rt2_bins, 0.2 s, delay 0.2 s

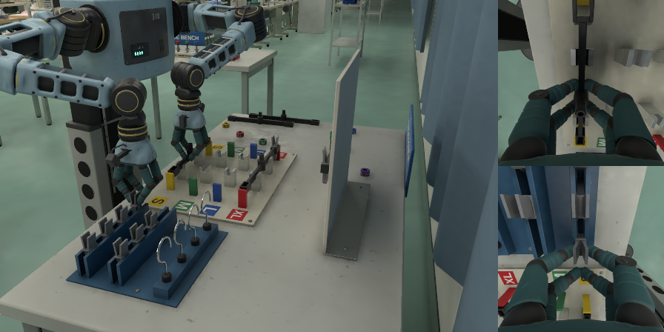R 374 -363 74, 0 0 -100, -98 -18 0, 8, tips 19 -12 130, 19 12 130, -19 5 128, -19 -6 128. L 308 -78 58, -2 0 -100, 98 18 -2, 3, tips 19 10 130, 19 -9 130, -19 -10 131, -19 10 131. Base. Camera 1000 -1007 523, -44 80 -40, 88 48 0

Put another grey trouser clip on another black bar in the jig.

0 128 130 158 128 128 128 255 128 128 128 128 128 128 128 128 128 128 128 128 128 128 143 128 128 128 202 128 134 129 128 121 128 128 121 128 128 135 128 128 128 128
